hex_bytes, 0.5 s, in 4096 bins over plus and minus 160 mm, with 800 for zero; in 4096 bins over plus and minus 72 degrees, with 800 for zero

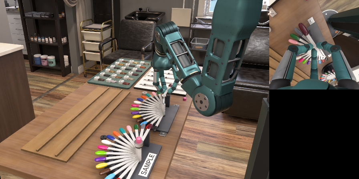R 121 401 877, 11 99 -4, 16 -6 -99, 8, tips 0 -11 150, 14 8 152, -9 5 150. Base. Camera 1401, 0 42 91, 100 0 0

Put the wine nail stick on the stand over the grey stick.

7F37F2853836818806FFF800800800800800800800800800800800800
